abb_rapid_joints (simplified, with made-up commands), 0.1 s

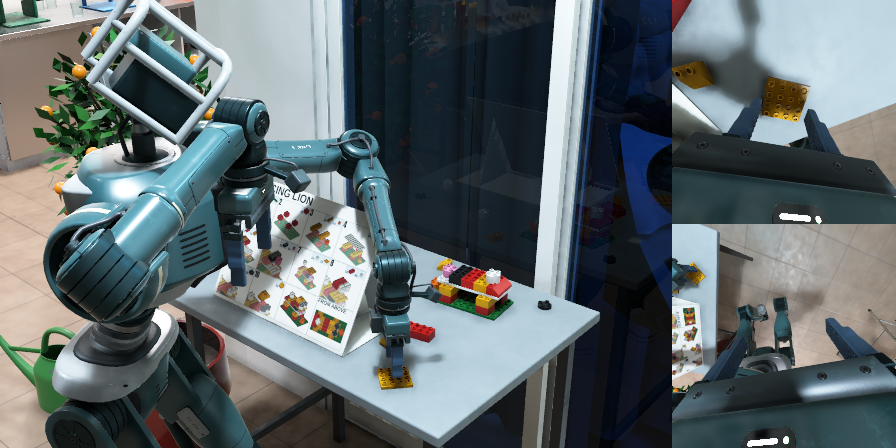R joints 130 54 -84 123 -48 107 -104, 279 -198 437, 0 0 -100, 1 -100 0, 110. L joints 86 38 -115 103 79 -65 87, 426 169 43, 1 1 -100, 33 -94 -1, 61. Torso joints 378. Base. Camera 669 -1256 988, -22 89 -41, 97 23 -3
T_ROB_R: MoveAbsJ [130.0,54.4,-83.8,123.0,-47.9,107.3,-103.8], v10, fine, tool0;
T_ROB_R: g_MoveTo 110.0;
T_ROB_L: MoveAbsJ [85.5,38.4,-114.7,102.9,78.6,-64.6,87.2], v10, fine, tool0;
T_ROB_L: g_MoveTo 60.8;
Set_torso [378.2];
Set_base [0.0,0.0,0.0];

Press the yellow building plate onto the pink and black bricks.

T_ROB_R: MoveAbsJ [129.9,54.6,-83.9,123.3,-48.0,107.1,-103.7], v20, fine, tool0;
T_ROB_L: MoveAbsJ [83.0,37.6,-115.1,100.9,76.6,-62.8,87.3], v150, fine, tool0;
Set_torso [379.9];
Set_base [0.1,-0.1,0.0];
